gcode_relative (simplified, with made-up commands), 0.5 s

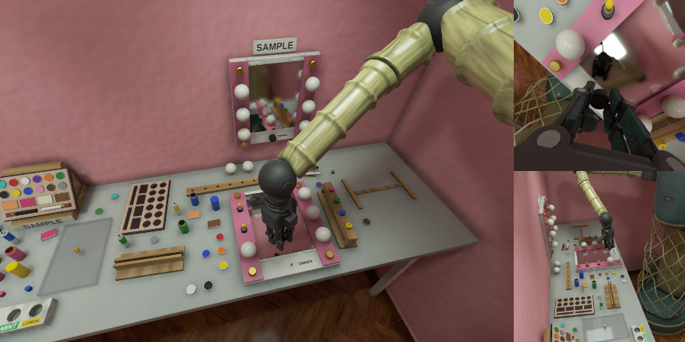R 440 -299 921, -12 1 -99, -13 -99 1, 26. Camera 284 7 1541, 43 -55 -72, -79 -61 0

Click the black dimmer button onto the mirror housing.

G91 G1 X-40.8 Y8.0 Z-34.0 A0.0 B0.3 C-11.1 S0.0
